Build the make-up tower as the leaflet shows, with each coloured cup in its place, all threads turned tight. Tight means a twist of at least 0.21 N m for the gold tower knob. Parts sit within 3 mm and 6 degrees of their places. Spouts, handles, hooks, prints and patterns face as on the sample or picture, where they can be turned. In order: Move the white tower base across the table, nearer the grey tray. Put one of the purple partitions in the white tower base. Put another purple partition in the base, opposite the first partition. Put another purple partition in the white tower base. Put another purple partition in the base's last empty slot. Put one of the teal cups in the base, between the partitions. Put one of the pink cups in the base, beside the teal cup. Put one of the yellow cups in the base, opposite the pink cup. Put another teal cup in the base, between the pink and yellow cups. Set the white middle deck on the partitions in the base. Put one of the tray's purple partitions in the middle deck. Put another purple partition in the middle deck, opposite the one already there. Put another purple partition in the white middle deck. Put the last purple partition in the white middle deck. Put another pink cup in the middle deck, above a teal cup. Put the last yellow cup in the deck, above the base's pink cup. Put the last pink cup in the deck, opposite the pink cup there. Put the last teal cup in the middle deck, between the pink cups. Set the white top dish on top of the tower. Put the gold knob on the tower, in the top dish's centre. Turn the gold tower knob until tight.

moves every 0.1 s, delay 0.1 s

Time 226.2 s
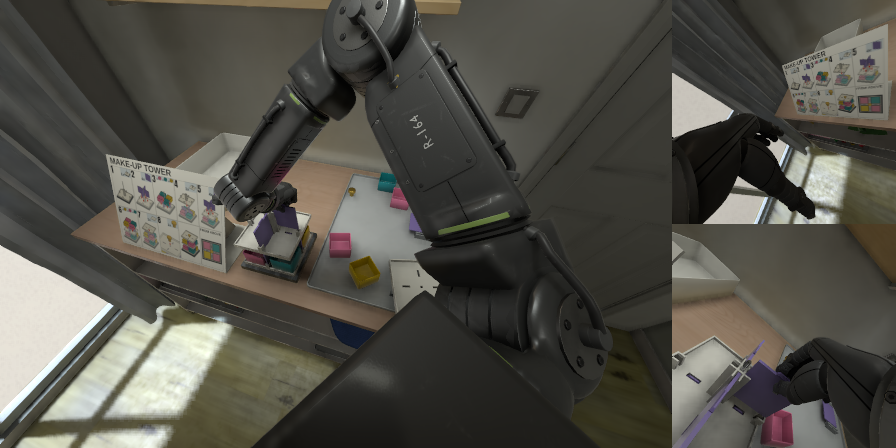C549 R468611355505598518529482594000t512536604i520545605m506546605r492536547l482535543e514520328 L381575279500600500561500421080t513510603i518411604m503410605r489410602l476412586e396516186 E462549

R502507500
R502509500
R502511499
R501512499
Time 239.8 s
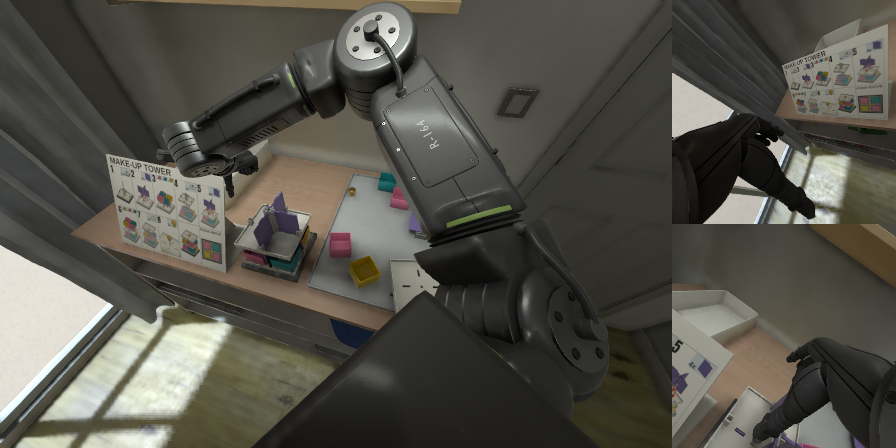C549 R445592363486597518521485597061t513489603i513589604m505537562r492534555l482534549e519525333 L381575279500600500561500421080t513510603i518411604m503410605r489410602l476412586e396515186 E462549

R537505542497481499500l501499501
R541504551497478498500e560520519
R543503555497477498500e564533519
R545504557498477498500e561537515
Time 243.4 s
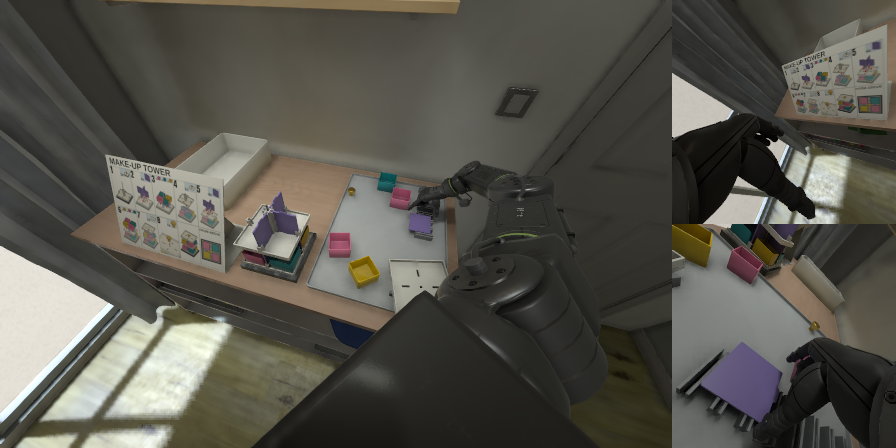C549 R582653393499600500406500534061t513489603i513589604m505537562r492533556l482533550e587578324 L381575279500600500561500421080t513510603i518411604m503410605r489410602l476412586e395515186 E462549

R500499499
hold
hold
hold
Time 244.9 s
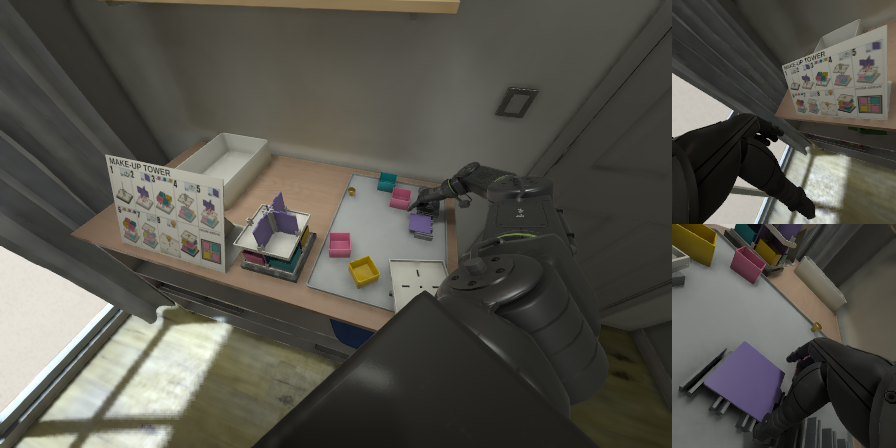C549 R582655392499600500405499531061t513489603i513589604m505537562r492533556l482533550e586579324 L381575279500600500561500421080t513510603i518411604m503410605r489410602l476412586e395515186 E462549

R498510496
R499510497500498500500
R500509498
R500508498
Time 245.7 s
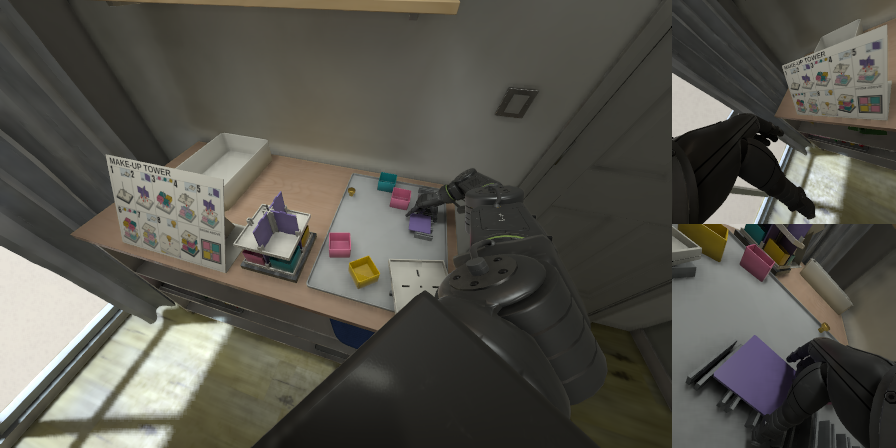C549 R582660392499600500404499528063t513487602i513589604m505537562r492533556l482533550e580585327 L381575279500600500561500421080t513510603i518411604m503410605r489410602l476412586e395515186 E462549

hold
R499500498
Rt499504501
hold
Rt499505502
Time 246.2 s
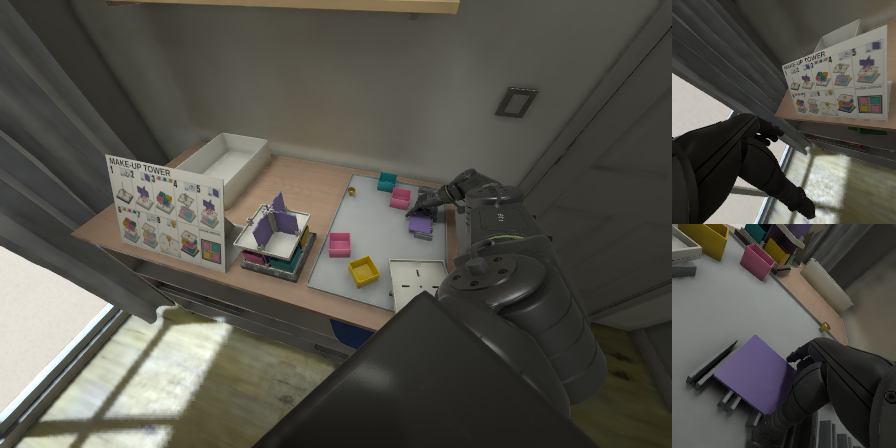C549 R582660392499600500404499528063t513487602i513589604m505537562r492533556l482533550e580585327 L381575279500600500561500421080t513510603i518411604m503410605r489410602l476412586e395515186 E462549

Rt500508502i500496501
R499499500t500507502
Ri500496501
R498500500i500493501
Ri500494500
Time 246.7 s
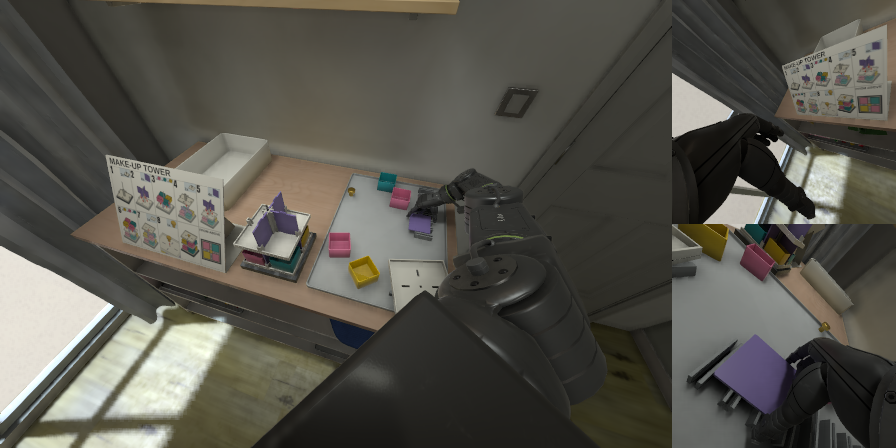C549 R582660392499600500404499528060t514488603i513584605m505537562r492533556l482533550e579585327 L381575279500600500561500421080t513510603i518411604m503410605r489410602l476412586e395515187 E462549

Ri500495500
R499499499i500496500
R499500499i500495500
Ri500495500
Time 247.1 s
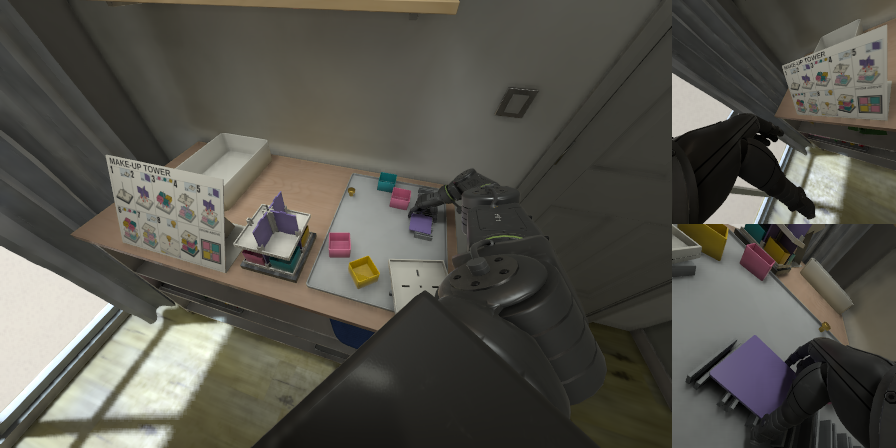C549 R582660392499600500404499528057t514488602i513577605m505537562r492533556l482533550e578586327 L381575279500600500561500421080t513510603i518411604m503410605r489410602l476412586e395515187 E462549

R499499499i500496500
Ri500495500
Ri500495500
R499498499t498511503i500497500
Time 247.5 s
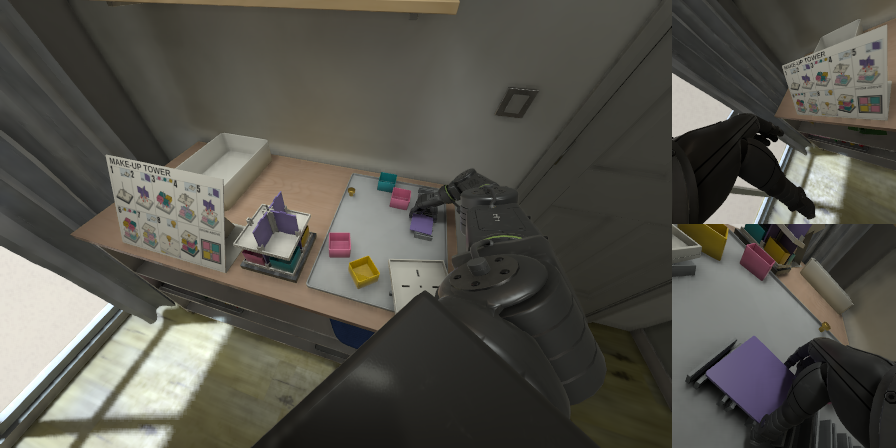C549 R582660392499600500404499528055t514487602i513573605m505537562r492533556l482533550e578586327 L381575279500600500561500421080t513510603i518411604m503410605r489410602l476412586e395515187 E462549

R499494499t499516504i501494500m500500498r500500498l500500498
R500490499501500500500m500500497e520490490
R501488499502501500500r500500497e525486487
R504487500505502499500t499512502i500492500m500500497l501500498
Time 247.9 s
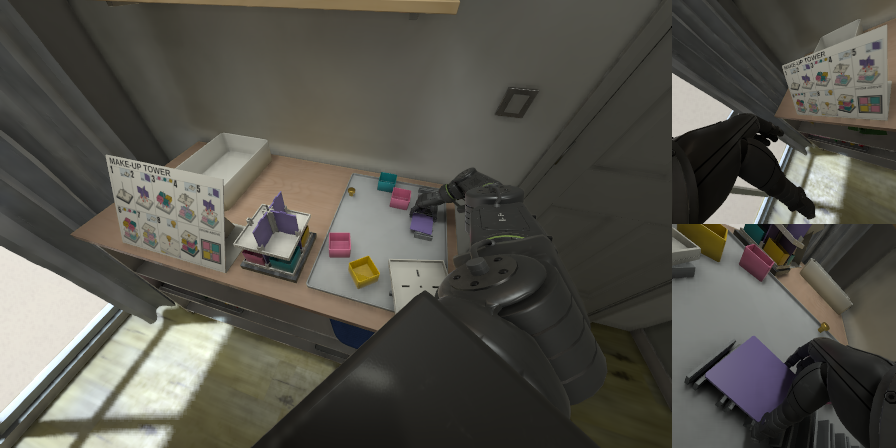C549 R582658392499600500404499528052t514491604i513574605m505537560r492533554l482533549e583583325 L381575279500600500561500421080t513510603i518411604m503410605r489410602l476412586e395515186 E462549

R509486501509504498500t500510502r500500498
R513486502512505496500m500500497r500500498l501500498
R515486502515506495500e530471482
R514487502515506495500m500500497r500500498l500500498e525474484
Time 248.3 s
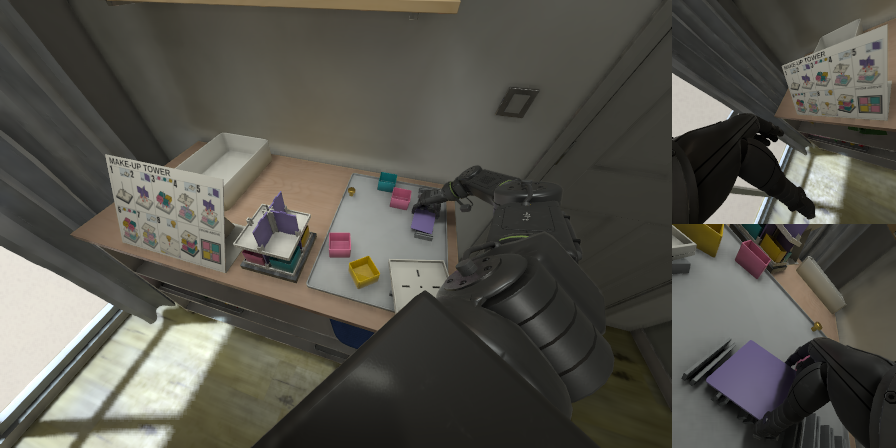C549 R585655393502599510405499532052t513492604i513575605m505537557r492533552l483533547e593575320 L381575279500600500561500421080t513510603i518411604m503410605r489410602l476412586e395515186 E462549

R511489503514505495500
R507491503512504495500
R506493502511503496500
R505494502511502495500
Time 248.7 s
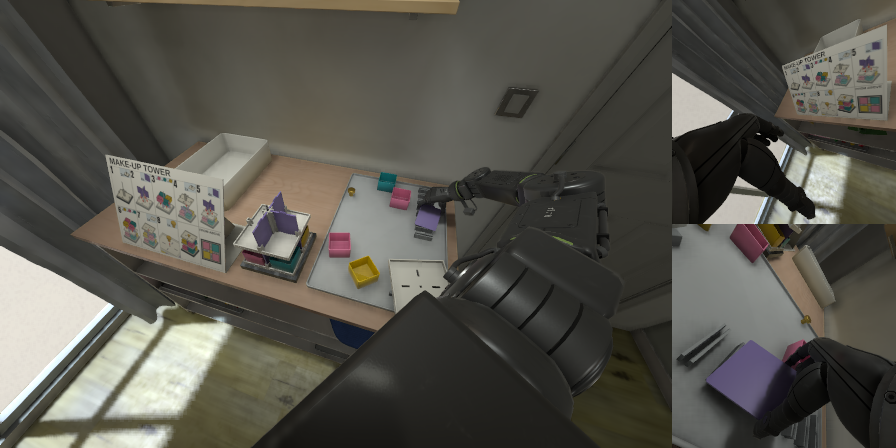C549 R588651395509597524407499537052t513492604i513575605m505537555r492533550l482533545e598568317 L381575279500600500561500421080t513510603i518411604m503410605r489410602l476412586e395515186 E462549

R504494502513501495500t501509502r500501499l500501499
R504493503515500494500e513501484
R504492504517500493500e516511476
R505491504520500491500e517517472
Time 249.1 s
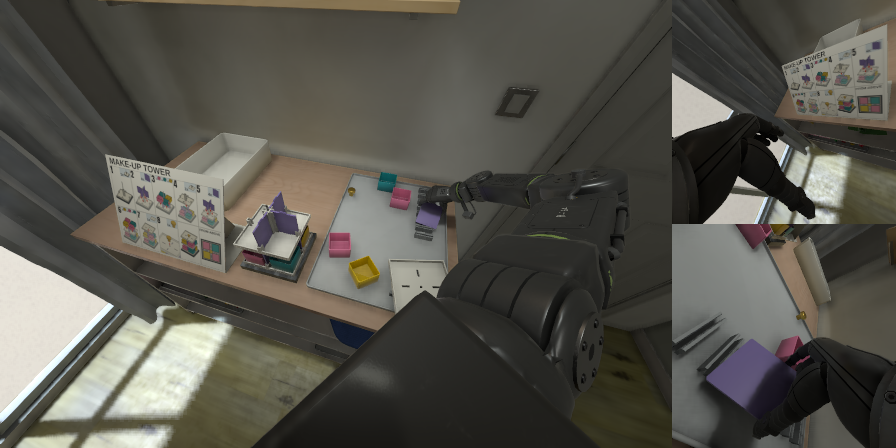C549 R590650397515592537408499538052t514492604i513575605m505537555r492534549l482534544e602568312 L381575279500600500561500421080t513510603i518411604m503410605r489410602l476412586e395515186 E462549

R505492505521500491500r500501499l500501499e515523469
R504493504522500491500e512526470
R502495503520501492500e508526474
R500497501515501494500e505522478
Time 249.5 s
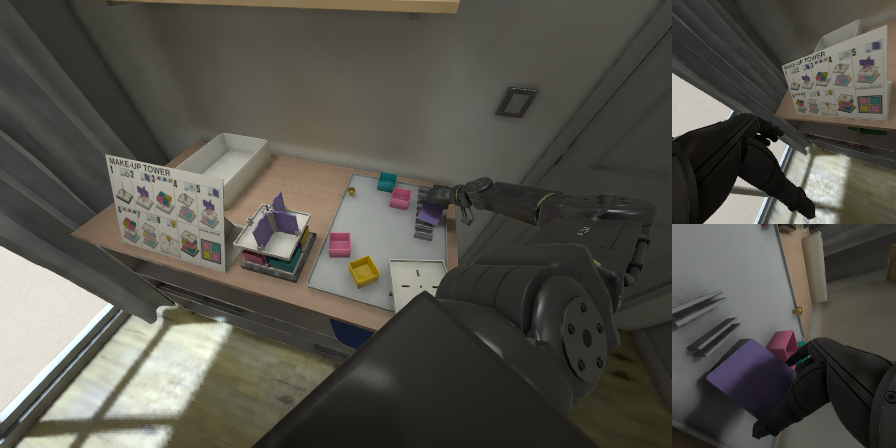C549 R591648399523579557407500538052t514492604i513575605m505537555r492535548l482535543e606576302 L381575279500600500561500421080t513510603i518411604m503410605r489410602l476412586e395515186 E462549

R499497500510500496500
R499498499506500498500
hold
hold
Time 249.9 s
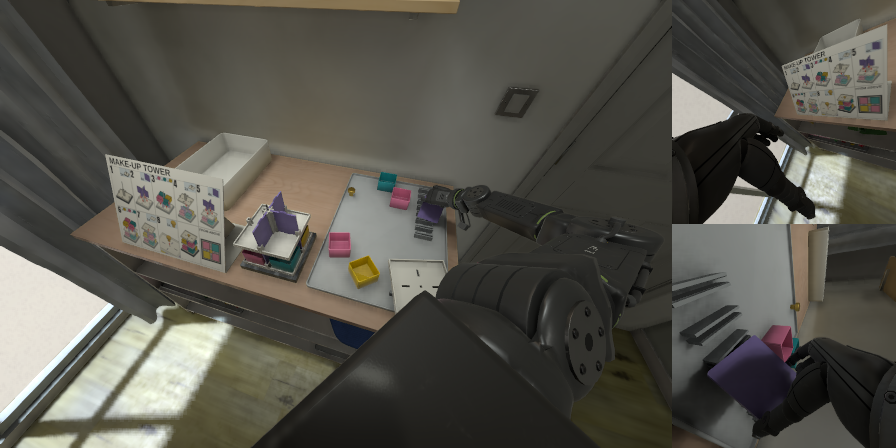C549 R591647400527571565408500538052t514492604i513575605m505537555r492535548l482535543e607580299 L381575279500600500561500421080t513510603i518411604m503410605r489410602l476412586e395515187 E462549

R500499499
hold
hold
R498498500501498499500
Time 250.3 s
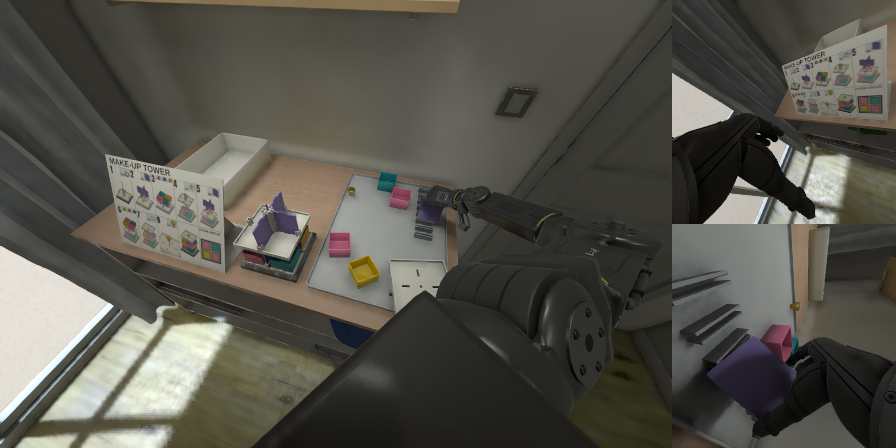C549 R591647400527570566408500538052t514492604i513575605m505537555r492535548l482535543e607580299 L381575279500600500561500421080t513510603i518411604m503410605r489410602l476412586e395515186 E462549

R496498502501496498500
R494498503502493497500
R493497504502492497500
R493497504503491497500
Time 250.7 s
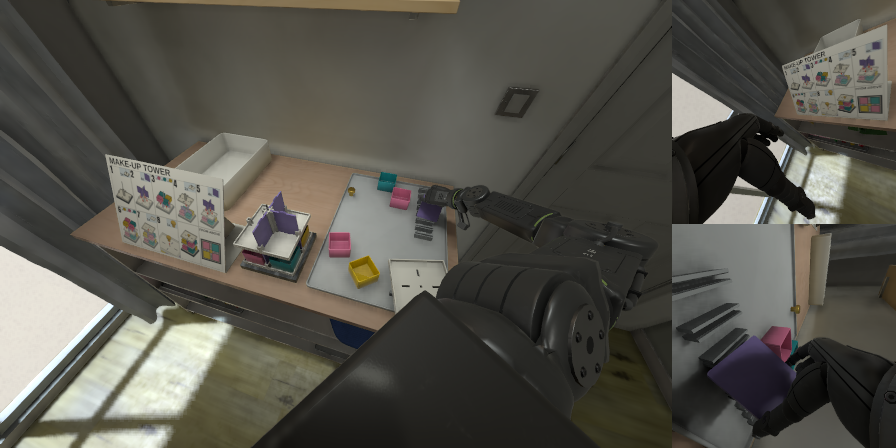C549 R590646401525569568406502533052t514492604i513575605m505537555r492535548l482535543e606582299 L381575279500600500561500421080t513510603i518411604m503410605r489410602l476412586e395515186 E462549

R493497504503492497500
R495500504504493497500
R497502504505495497500
R498505502505497498500
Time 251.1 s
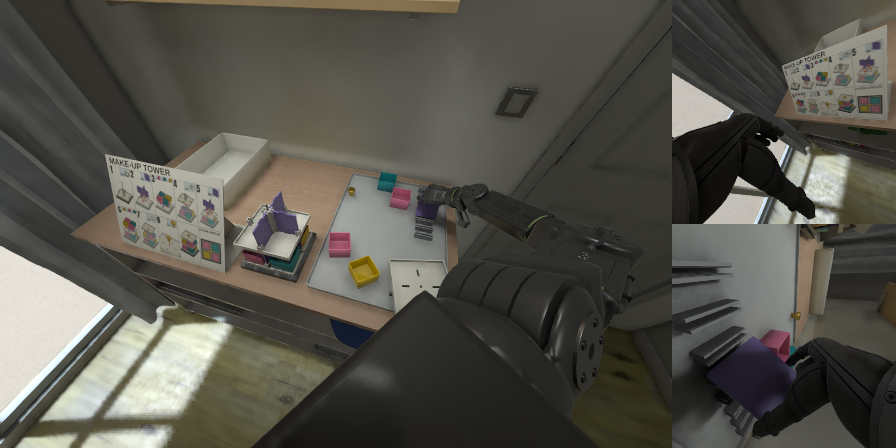C549 R588646403521565573403504525052t514492604i513575605m505537555r492535548l482535543e604585300 L381575279500600500561500421080t513510603i518411604m503410605r489410602l476412586e395515186 E462549

R498507499
R498506495503500499500
R498503493
R497500491
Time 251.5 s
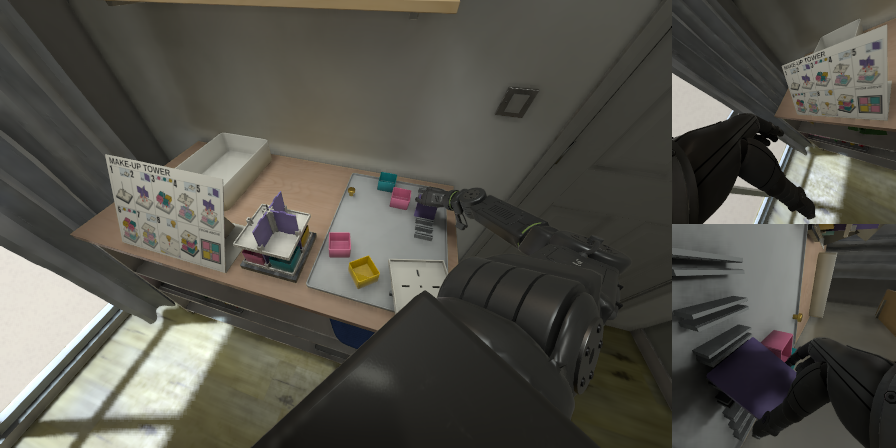C549 R587648403522562575403504524052t514492604i513575605m505537555r492535548l482535543e603589298 L381575279500600500561500421080t513510603i518411604m503410605r489410602l476412586e395515186 E462549

R497497490
R496496490500501500500
R497496489
R497495489
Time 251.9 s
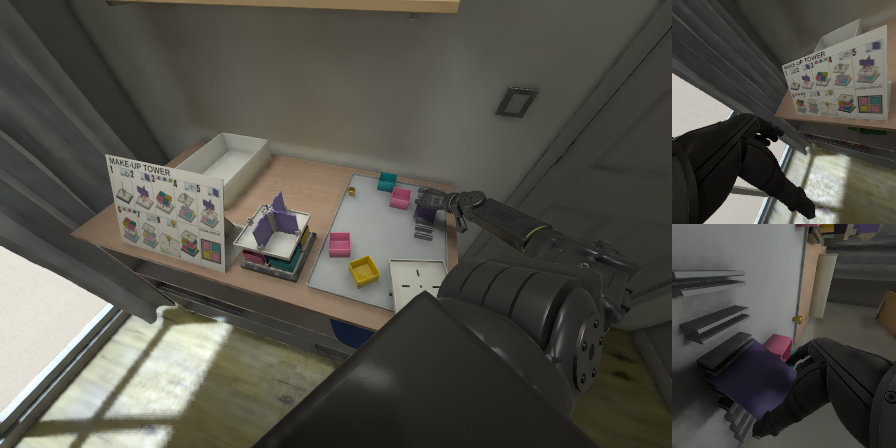C549 R586648400522562575403504525052t514492604i513575605m505537555r492535548l482535543e605587296 L381575279500600500561500421080t513510603i518411604m503410605r489410602l476412586e395515187 E462549

R497495489500501500500
R497495489
R497496489
R497497489501501500500
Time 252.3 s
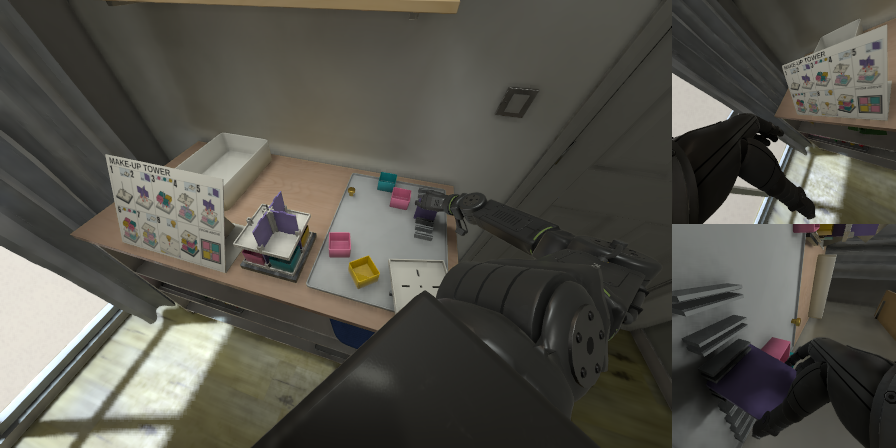C549 R585647397523562575404504526052t514492604i513575605m505537555r492535548l482535543e607585293 L381575279500600500561500421080t513510603i518411604m503410605r489410602l476412586e395515187 E462549

R497498489
R497498489500501500500t499508502r499501500
R497498490500501500500
R498498492
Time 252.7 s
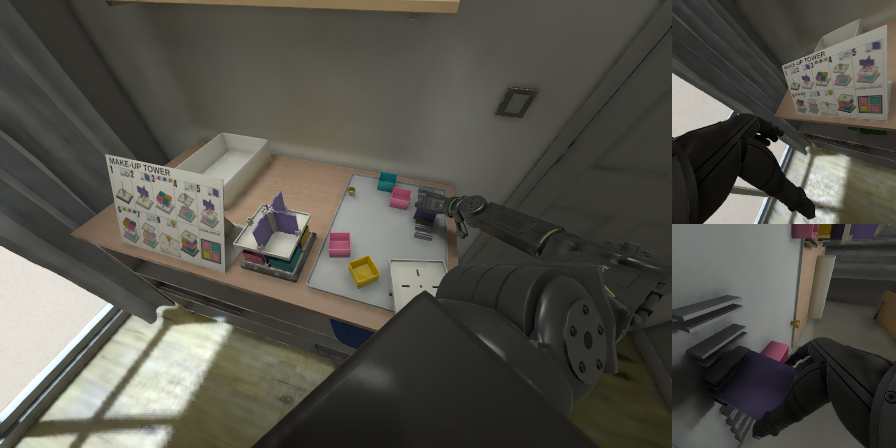C549 R585646394524562575404504527052t514491604i513574605m505537555r491535548l482535543e609583291 L381575279500600500561500421080t513510603i518411604m503410605r489410602l476412586e395515187 E462549

hold
hold
hold
hold
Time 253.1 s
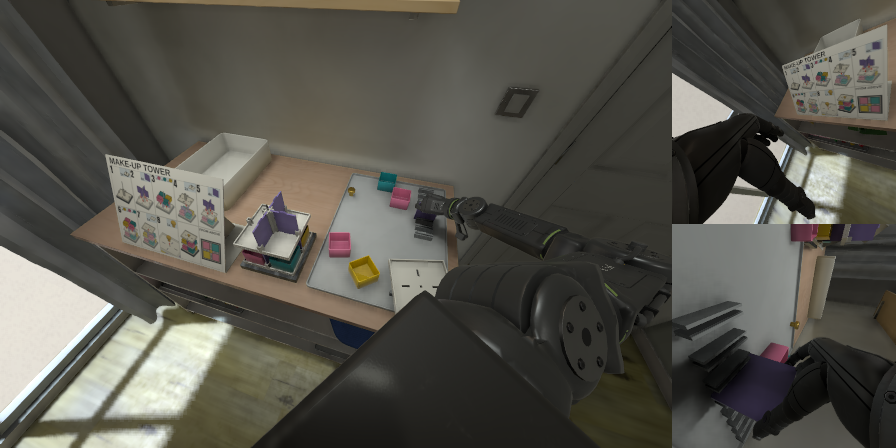C549 R584646393524562575404504528051t513491604i513573605m505537555r491536548l482535543e609582291 L381575280500600500561500421080t513510603i518411604m503410605r489410602l476412586e395515187 E462549

R500496499
R500493499
R500490499
R500490498
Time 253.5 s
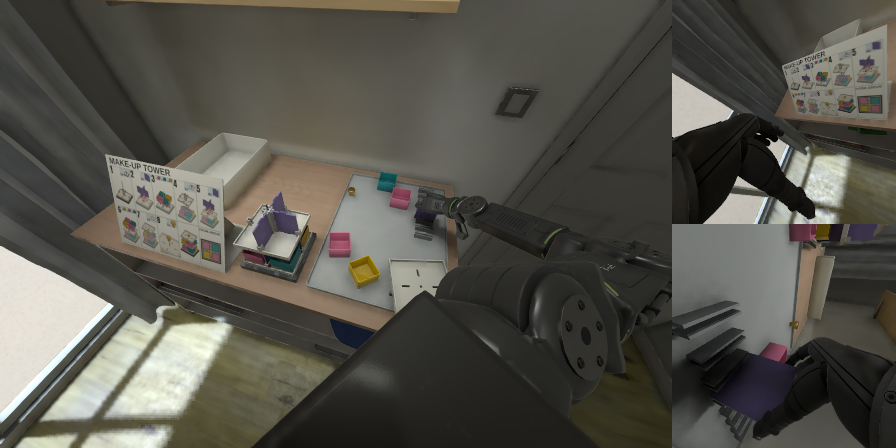C549 R584645393524562575404504527051t513491604i513573605m505537555r491536548l482535543e610581291 L381575279500600500561500421080t513510603i518411604m503410605r489410602l476412586e395515187 E462549

R499492496
R498495494
R498496493
R498498493t501509502i500491500
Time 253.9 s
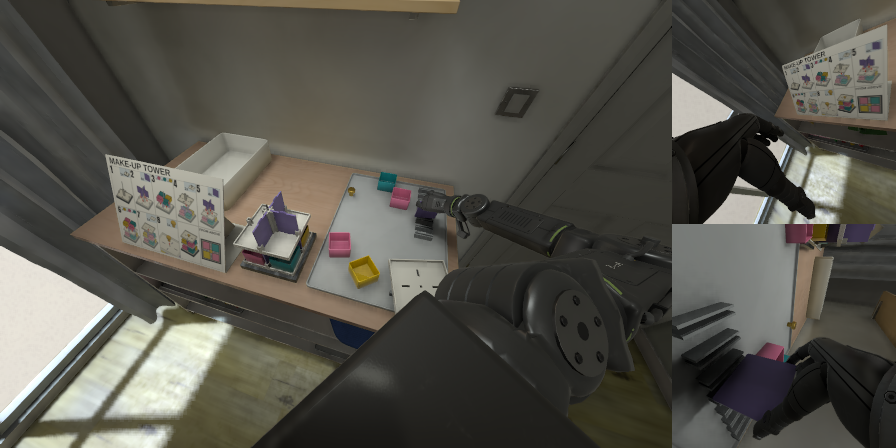C549 R584643392524562575404504527043t513497605i513567605m505537555r491536548l482535543e611579290 L381575279500600500561500421080t513510603i518411604m503410605r489410602l476412586e395515187 E462549

R499499494t499509500i500495500
Rt499508500
Rt499497499m500500508r500498507l500498507
Rt500498499i500495500
